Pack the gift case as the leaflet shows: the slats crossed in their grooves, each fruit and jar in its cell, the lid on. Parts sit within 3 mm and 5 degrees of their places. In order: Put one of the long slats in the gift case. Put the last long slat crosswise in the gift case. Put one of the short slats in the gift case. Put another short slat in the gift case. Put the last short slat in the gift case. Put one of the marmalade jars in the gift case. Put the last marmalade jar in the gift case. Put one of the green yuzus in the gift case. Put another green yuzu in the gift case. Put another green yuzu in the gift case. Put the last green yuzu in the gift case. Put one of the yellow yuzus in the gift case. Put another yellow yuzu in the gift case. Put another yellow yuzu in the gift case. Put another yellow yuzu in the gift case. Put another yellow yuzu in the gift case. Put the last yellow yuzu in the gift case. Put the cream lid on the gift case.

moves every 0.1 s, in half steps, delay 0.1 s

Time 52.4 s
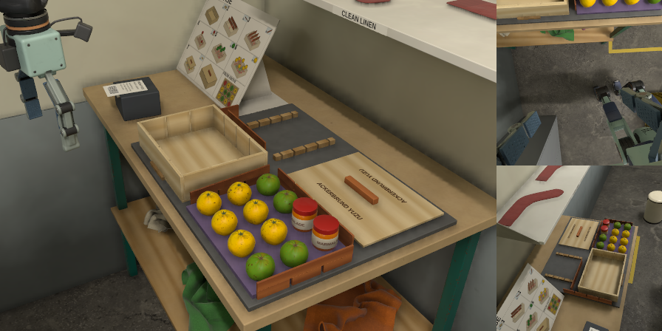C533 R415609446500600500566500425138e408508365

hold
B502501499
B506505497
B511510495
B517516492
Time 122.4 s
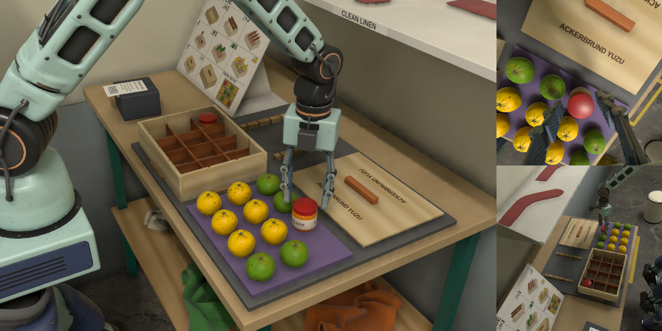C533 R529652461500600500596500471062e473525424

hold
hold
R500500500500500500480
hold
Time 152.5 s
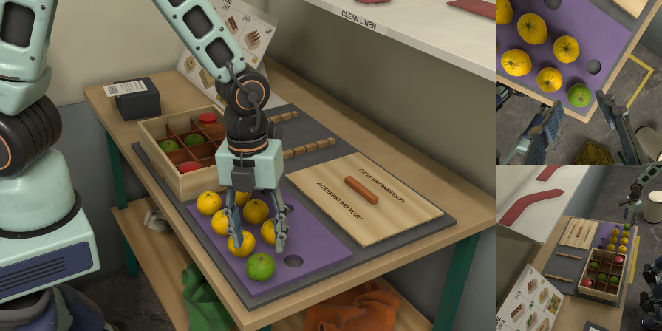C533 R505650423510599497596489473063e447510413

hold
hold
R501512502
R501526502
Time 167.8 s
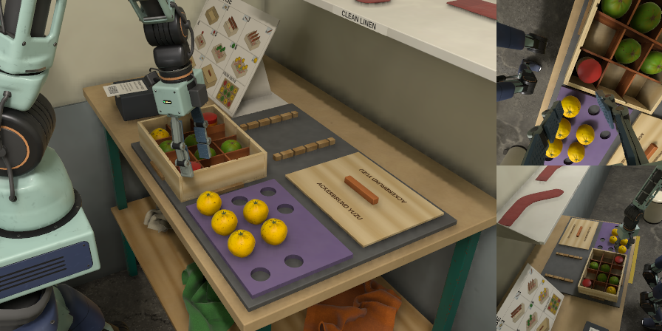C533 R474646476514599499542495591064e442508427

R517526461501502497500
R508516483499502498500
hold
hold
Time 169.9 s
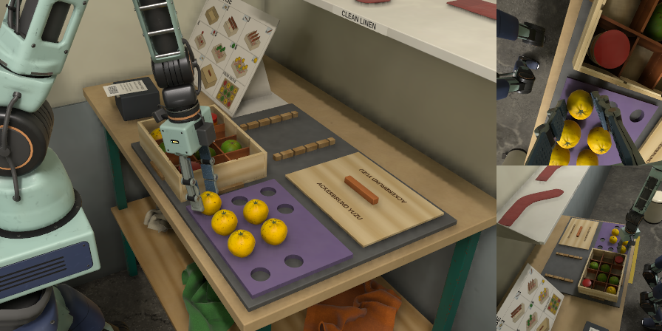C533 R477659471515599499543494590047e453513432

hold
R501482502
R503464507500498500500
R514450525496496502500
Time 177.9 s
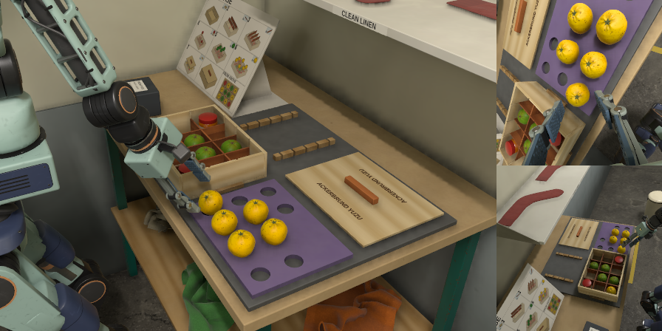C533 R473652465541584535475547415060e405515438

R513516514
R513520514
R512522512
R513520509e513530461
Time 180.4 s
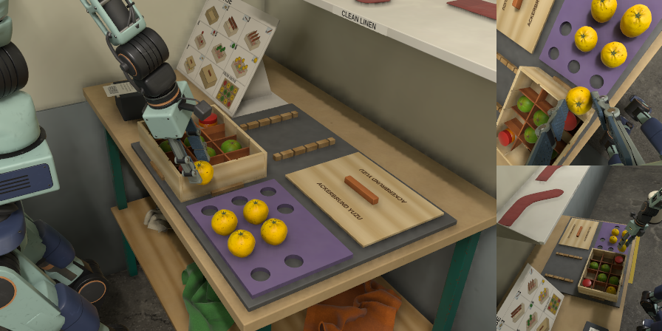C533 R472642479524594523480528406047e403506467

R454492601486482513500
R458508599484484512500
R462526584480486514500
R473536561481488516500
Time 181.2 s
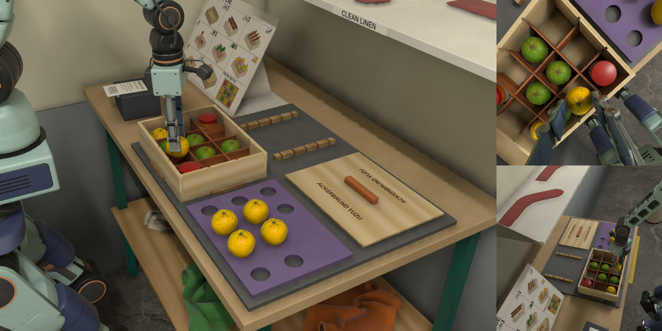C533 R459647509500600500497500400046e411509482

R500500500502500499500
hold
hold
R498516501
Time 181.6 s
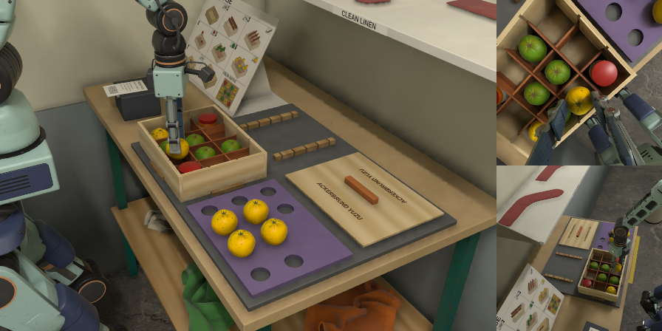C533 R459647509500600500497500400046e411509482

R498534501
R500536500
R500528500500500500509
R500514500
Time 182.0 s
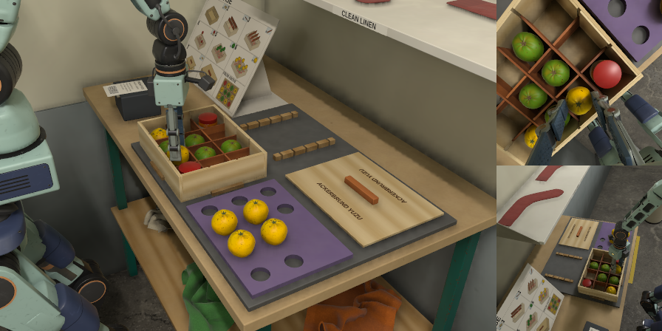C533 R459653509500600500497500400046e416511484

hold
hold
R500500500500500500479
hold
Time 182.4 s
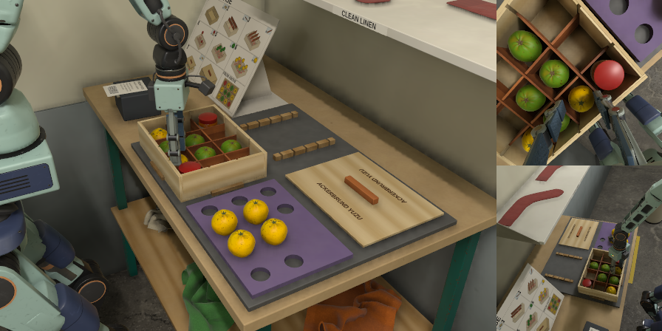C533 R459655509500600500497500400056e418512484

hold
hold
hold
hold
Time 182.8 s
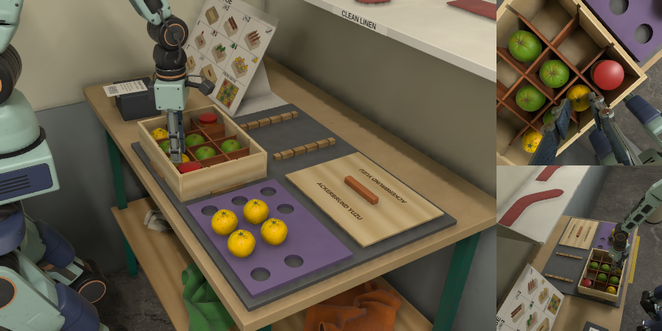C533 R459655509500600500497500400035e418512484

hold
hold
R505478502500502500503
R514456507500504500497
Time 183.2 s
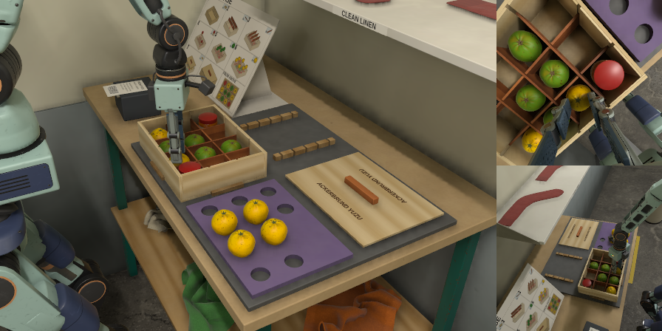C533 R459654509500600500497500400035e416511484

R545450521500512500500
R571464533500518500500e525510502
R566490533500516500500
R542512520500512500500
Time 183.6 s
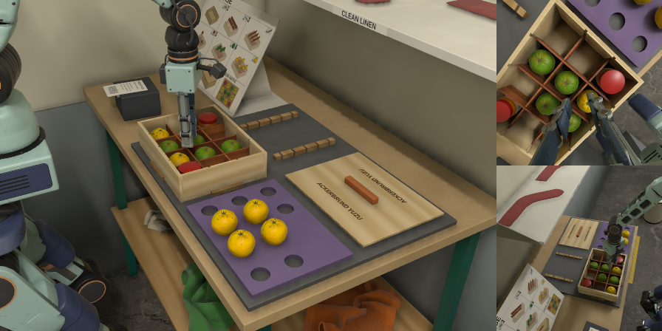C533 R470645514500600500488500401032e419512484

R518514509
R506506504
hold
hold
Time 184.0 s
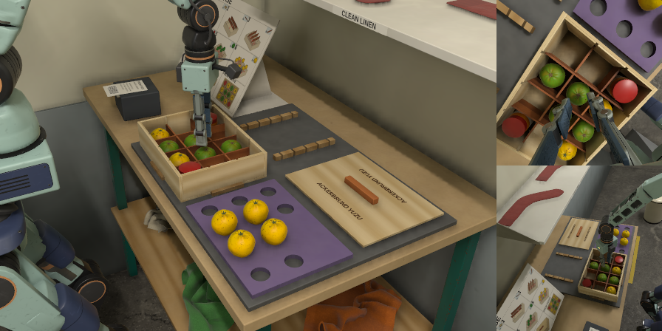C533 R473647516500600500484500401032e422514485

R502484481501504497505
R507468459503508496515
R514464425504510494500
R520472396506512493522
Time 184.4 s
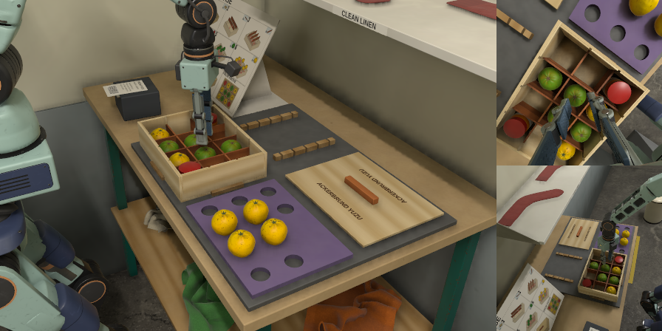C533 R475643510502600501480502402044e416511481

R522482382506516493500
R523490374504516494511
R524502376499516494500
R523516374497518493500
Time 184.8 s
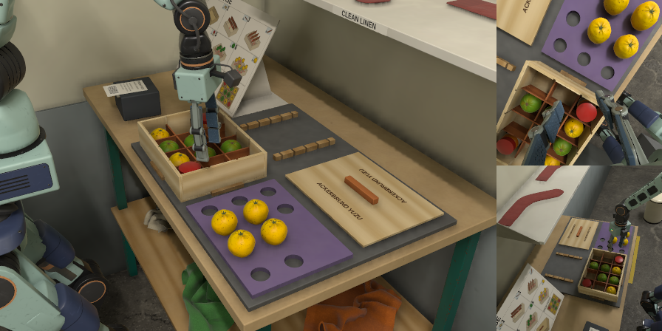C533 R479639488507600505471507405064e412509474

R522528382494516492500
R520534391494514492500
R515538423495510494500
R509534454496508495500
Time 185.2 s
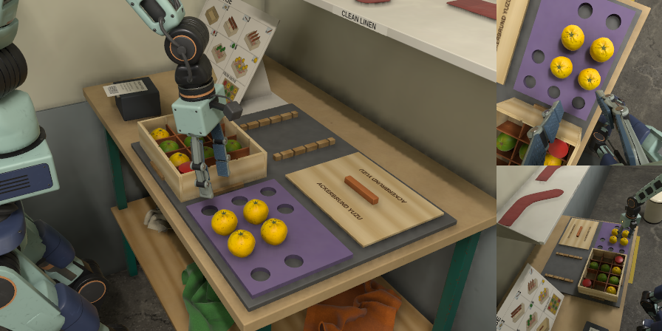C533 R484646459514599501459506409064e417512465

R505520482
R500508496
hold
hold
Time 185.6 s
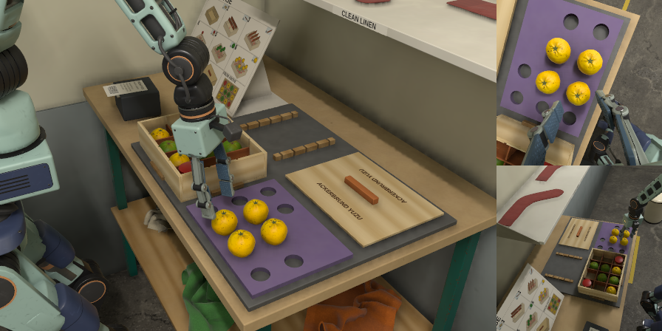C533 R485650455515599499457506410064e419513465

R502512504
R501524506
R500530504
R501530502
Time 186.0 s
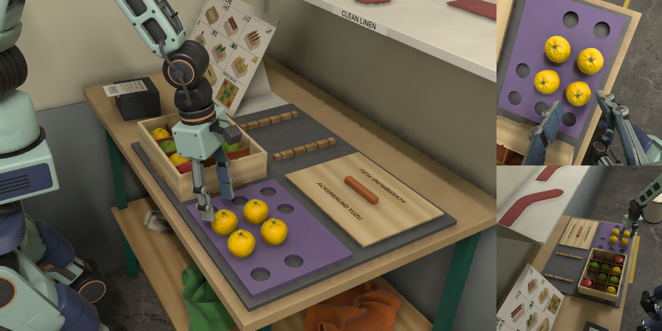C533 R485653456515599499456505410064e423514464

R501528502
R500524500
R500514500
hold
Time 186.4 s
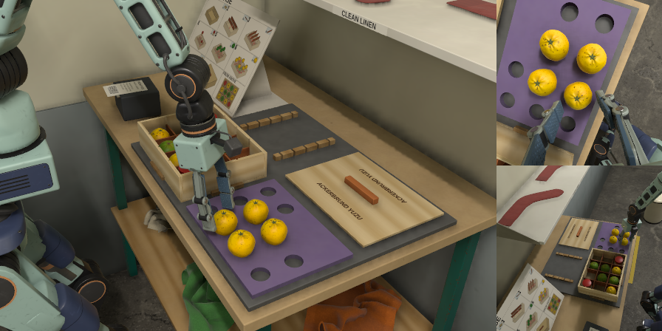C533 R485659456515599499457505410064e427517464

R500500500
R500500500500500500481
hold
hold
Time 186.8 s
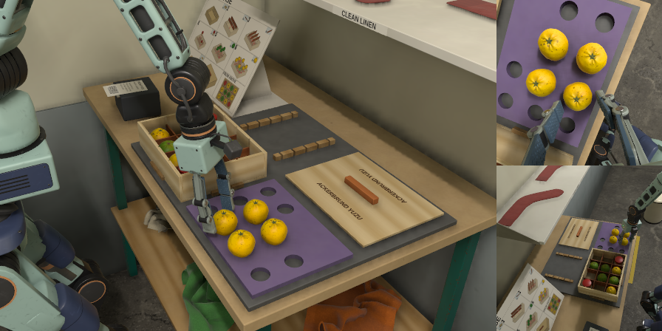C533 R485659456515599499457505410061e427517464

hold
hold
hold
hold
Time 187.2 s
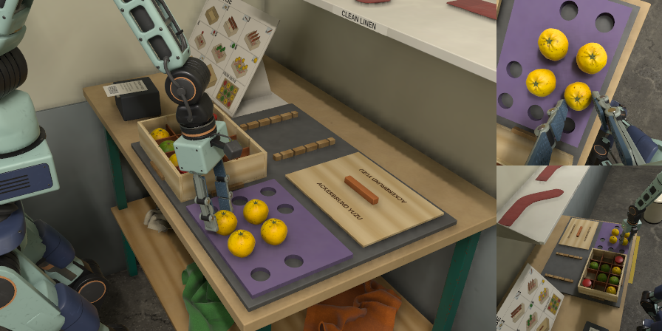C533 R485659456515599499457505410048e427517464

R500500500500500500496
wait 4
R501484502
R502466508
R505456531501498502500
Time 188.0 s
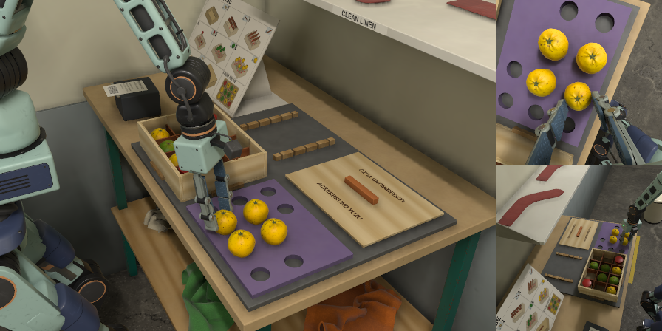C533 R485658456515599499457505410047e426516464

R511452557501494506500
R514452582500492509500
R516454596501492506500
R514460601501492506500
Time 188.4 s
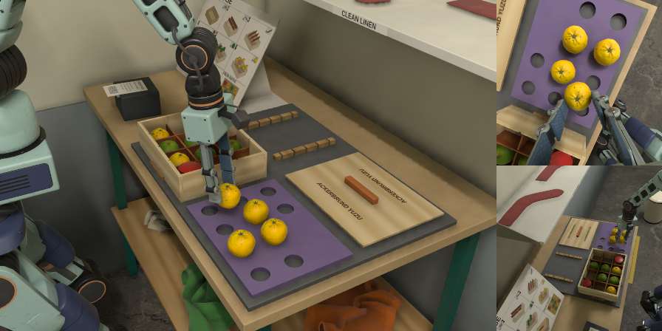C533 R487647468511599499460504409047e421513470

R513464604503492505500e500500524
R517476607503490505500
R518488604501490506500
R518506604500492509500
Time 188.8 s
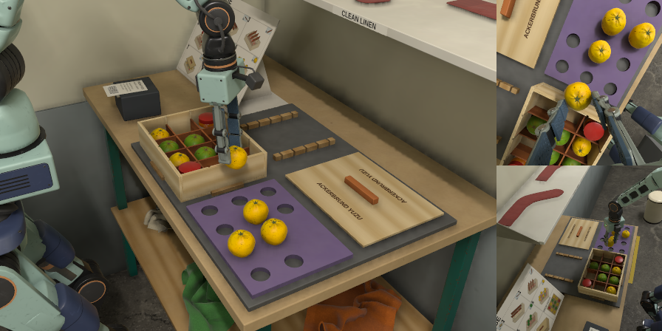C533 R491639493506600500467503406047e422514479

R516522592500492509500
R514532562501494506500
R505530531502496504500
R502518510
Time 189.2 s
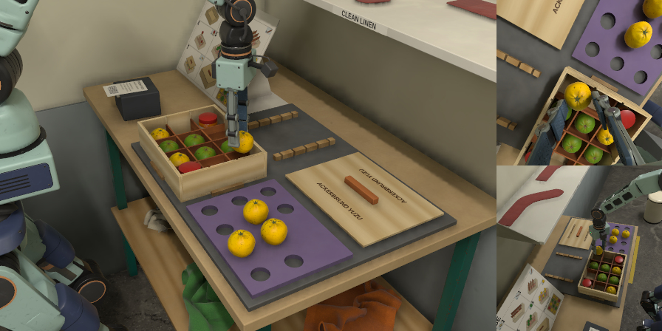C533 R494644510500600499471499404047e430519485

R501506502
R500500500
hold
R500500500
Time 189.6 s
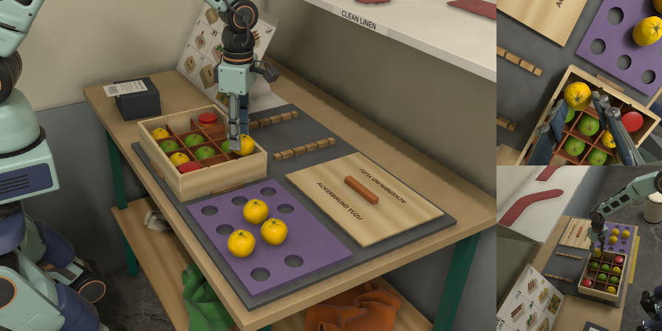C533 R494646511500600500472500404047e432520485

R500510500
R498524501
R500532500
R500532500
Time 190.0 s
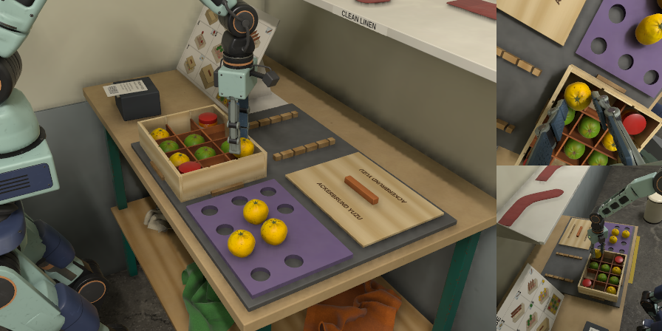C533 R494650511500600500472500404047e434522486

R500526500
R500520500500500500510
R500512500500500500506
R500502500
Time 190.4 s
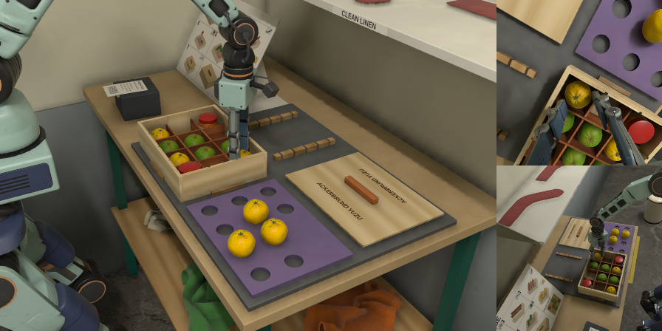C533 R494655511500600500472500404053e436524487

hold
R500500500
R500500500500500500481
hold
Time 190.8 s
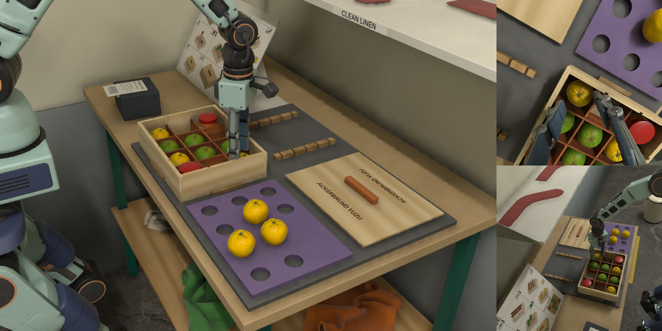C533 R494655511500600500472500404052e436524487

hold
hold
hold
hold
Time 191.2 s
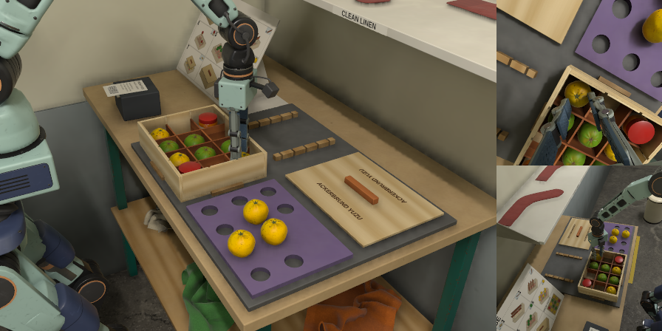C533 R494655511500600500472500404034e436524487

R500478500500502500503
R502454495500504500507
R503442474499506498500
R506448451496508497516
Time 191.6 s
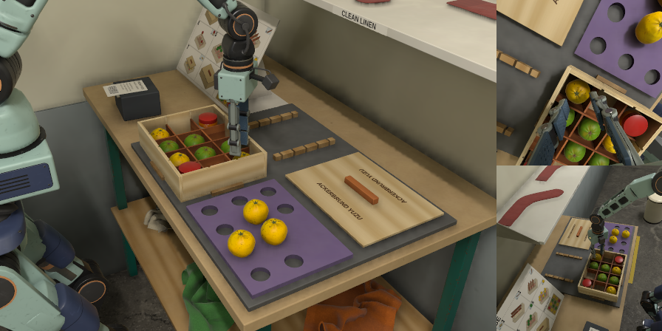C533 R494647509501600500469500405041e432520485

R511466420495508494500
R517482395496508491516
R521494380499510489500
R523504379499510489500
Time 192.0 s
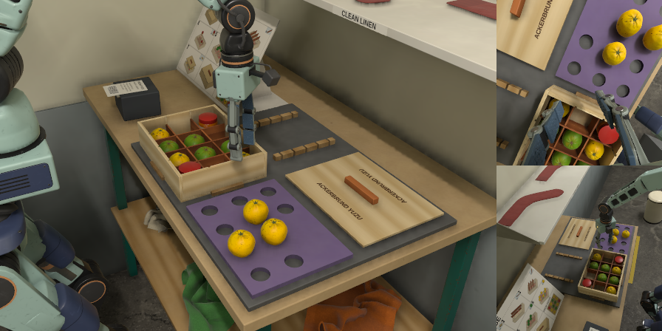C533 R498642488507600498463501407063e427516478

R524518385501508488500
R521528398502508490500e511510448
R514534425503506492500e516512459
R509532458502504495500e514512478
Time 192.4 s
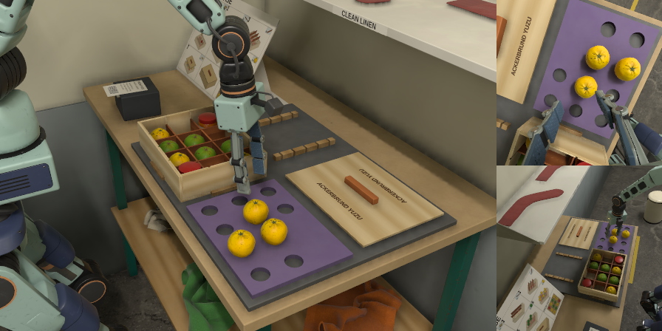C533 R502646467513599499458504409063e428517470

R504518485e508506494
R500506496e503502501
Re499498503
hold
R500502500
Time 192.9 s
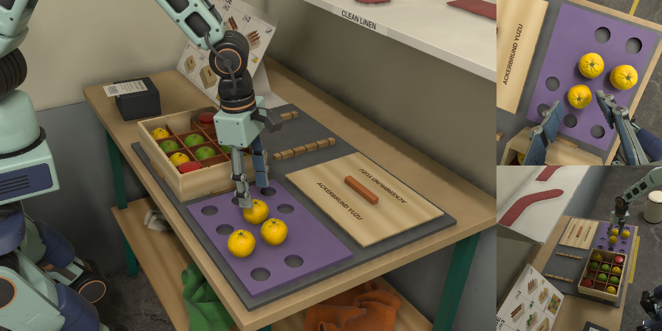C533 R502649464515599499457506410063e430519467

R499512503
R500524504
R499528503
R498530501
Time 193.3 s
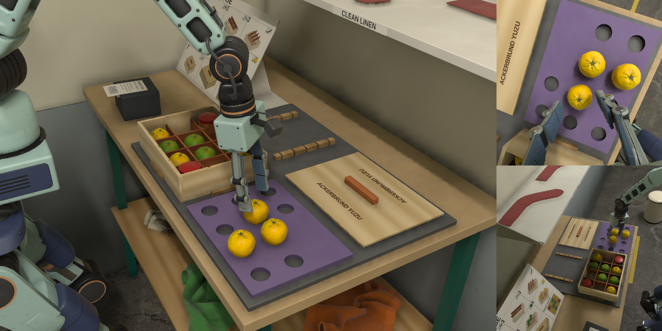C533 R502653464515599499457506410063e432520467

R500526500
R501522502
R501514502
hold
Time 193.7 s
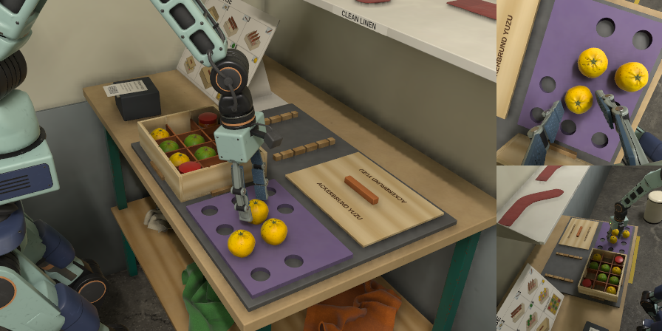C533 R502658464515599499457506410063e435522467

hold
R499498498499500498481
hold
R500500500
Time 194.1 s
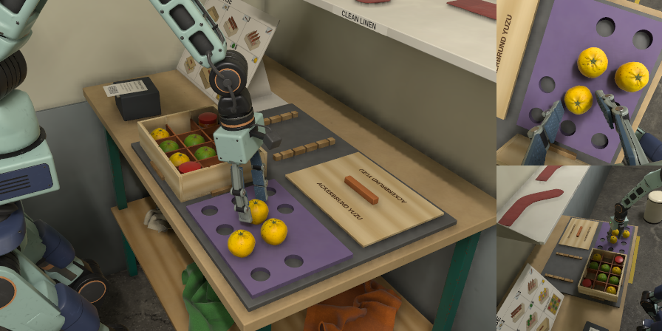C533 R502658464516599499457506410056e435522467

hold
hold
hold
hold
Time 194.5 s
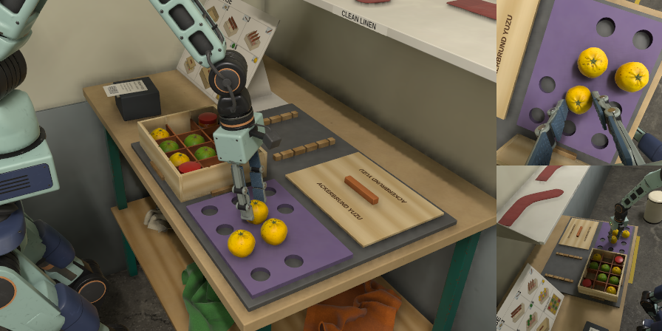C533 R502658464516599499457506410047e435522467

hold
R499482503
R498462510498496501500
R490446540496490502500
R480442571495488504500
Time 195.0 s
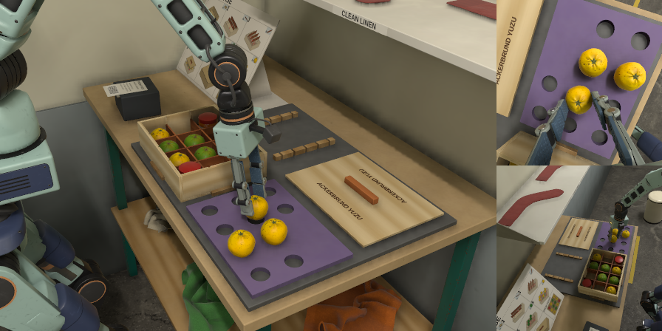C533 R502654465516599498458505409047e433520468

R472446597495486504500
R468454607495484503500
R466464613496484502500
R466472617497482504500
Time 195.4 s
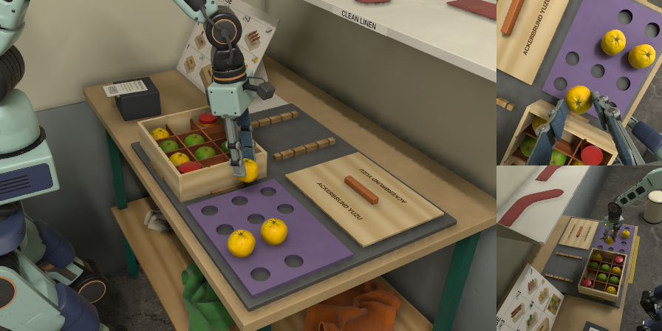C533 R496642487514599496469500405047e421513480

R465484618501482506500e490496527
R465492620503482507500e500502524
R465502618504484509500e510510531
R465510620502484510500e520516537
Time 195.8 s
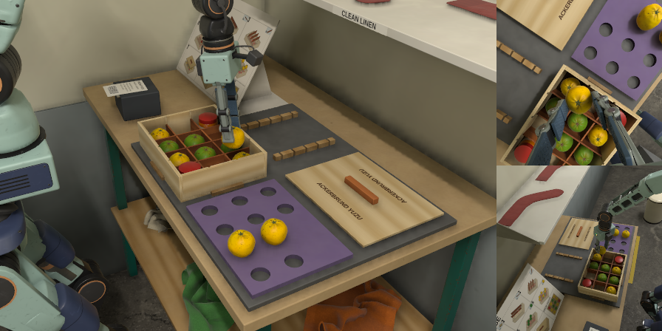C533 R489639510511599497481499402047e420513485

R466520615503484512500
R469528603503486512500
R477534573502488510500
R486532542503490505500
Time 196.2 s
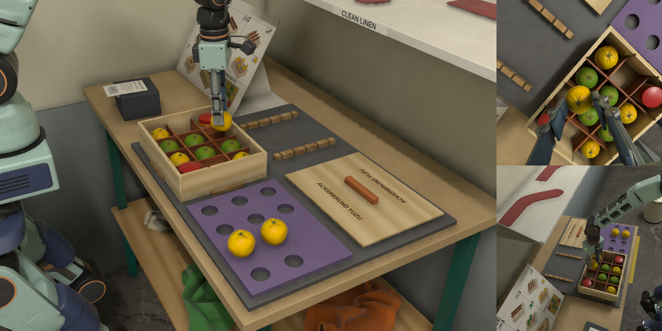C533 R481644537502600499494499400047e427519496

R496520515501494502500
hold
R500500500
R500498500503500501500
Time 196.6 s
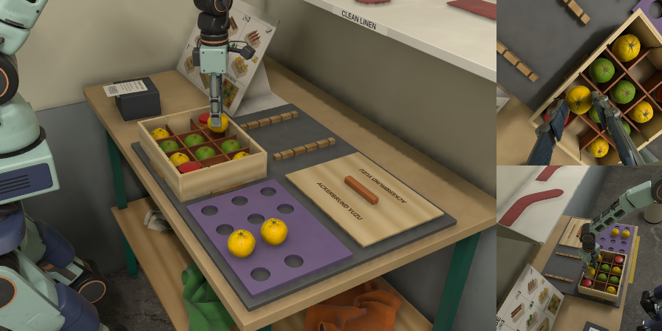C533 R480647541500600499497499400047e429521497

hold
hold
R499518498
R499534498
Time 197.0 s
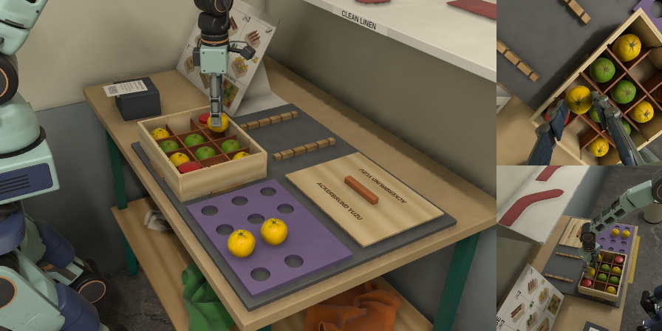C533 R480647541500600500497500400047e430521497

R501536497
R499526498499500498507
R497514499
R498504501500500500500
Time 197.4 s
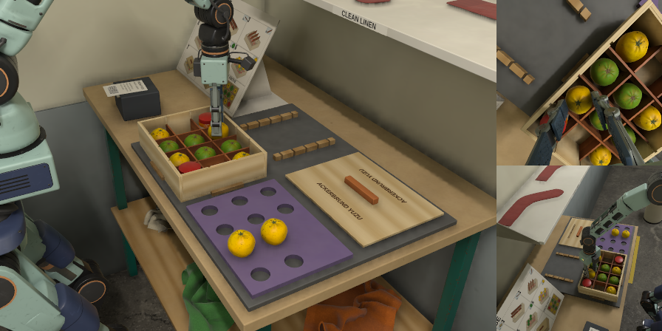C533 R480654540500600500497500400048e432523499

hold
hold
R501500502500500500480
hold
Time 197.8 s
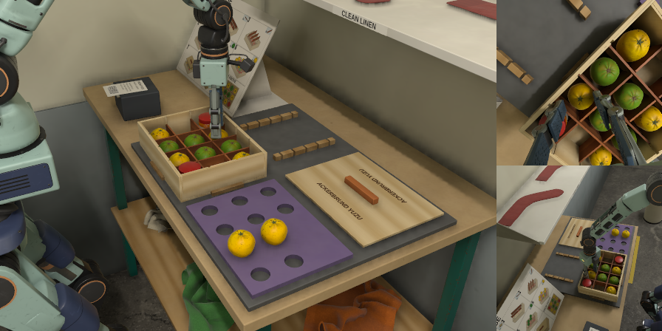C533 R479655540500600500497500400054e432524499

hold
hold
hold
hold
R501484497500500500504
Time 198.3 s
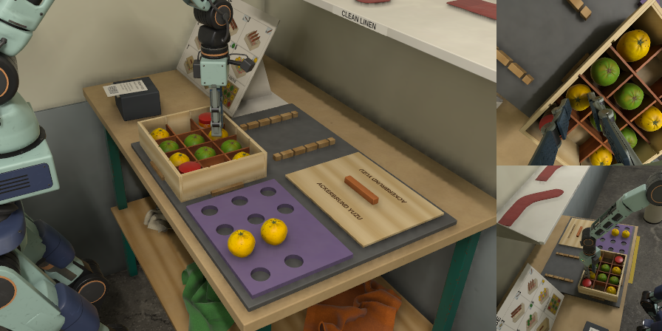C533 R480655540500600500497500400034e432524499

R503468488500502500505
R509464458500504500500
R519468427501508502506
R527474401501512502500
